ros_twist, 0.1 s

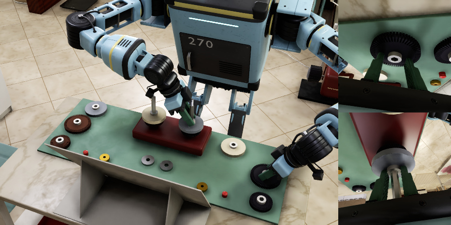R 406 16 971, -10 48 -87, -98 -21 0, 24. L 472 288 896, -16 -48 -86, 94 -34 2, 40. Camera 1331 299 1819, -71 -28 -65, -36 93 0

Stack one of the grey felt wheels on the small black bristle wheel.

right_twist: {linear: {x: 0.001, y: -0.001, z: -0.007}, angular: {x: -0.01, y: 0.05, z: -0.01}}
right_gripper: {position: 0.040}
left_twist: {linear: {x: 0.000, y: -0.001, z: 0.000}, angular: {x: 0.00, y: 0.00, z: 0.00}}
left_gripper: {position: 0.000}
